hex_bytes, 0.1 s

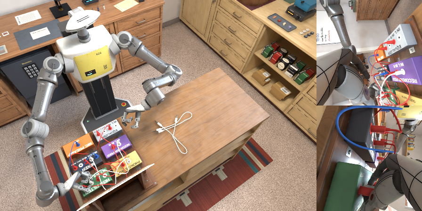R -336 1226 311, 83 56 -8, 13 -5 99, 8, tips 17 32 121, 18 68 123, 7 46 77, -11 43 69. L -145 1087 579, -26 59 -76, 95 0 -32, 12, tips 17 -31 122, 18 -71 123, 7 -47 80, -11 -44 71. Base. Camera 1288, 1 83 55, 100 -2 0

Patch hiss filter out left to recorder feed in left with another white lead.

7FE8027F9800800800DC88008008008008008008007E97F38008008008007FB7FE800800800E28800800800800800800800800800800800800800800800
